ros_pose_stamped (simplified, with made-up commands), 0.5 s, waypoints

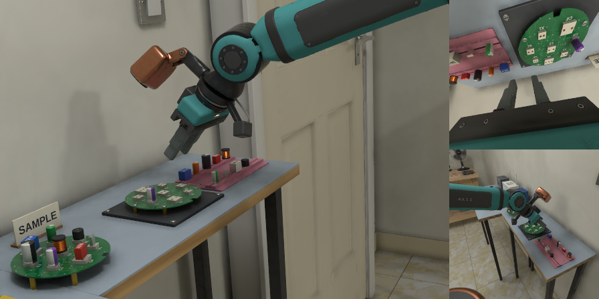R 694 4 84, 65 -5 -76, 9 100 0, 31. Camera 151 875 342, 44 -86 -25, -89 -44 -7
pose: {position: {x: 0.6936, y: 0.0040, z: 0.0838}, orientation: {x: 0.042, y: 0.937, z: -0.013, w: 0.346}}
gripper: {position: 0.0314}

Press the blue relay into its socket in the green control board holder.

pose: {position: {x: 0.7028, y: -0.0439, z: 0.0624}, orientation: {x: 0.048, y: 0.938, z: -0.018, w: 0.342}}
